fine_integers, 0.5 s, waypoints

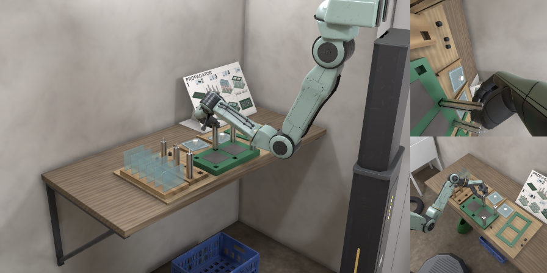R 632 -185 1027, -18 -68 -71, 97 -26 0, 15, tips 20 39 148, 31 72 150, 8 73 150, -14 52 67. Base. Camera -383 1640 1913, 46 -79 -41, -86 -50 0
63239,-18464,102738,20125,15488,-8306,1474,1958,3867,14835,3117,7237,15039,813,7266,14973,-1359,5196,6710,0,0,0

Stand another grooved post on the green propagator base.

63265,-18354,101708,20125,15492,-8299,30,2100,5278,14406,2978,6431,14798,805,6617,14695,-1357,5199,6702,0,1,0
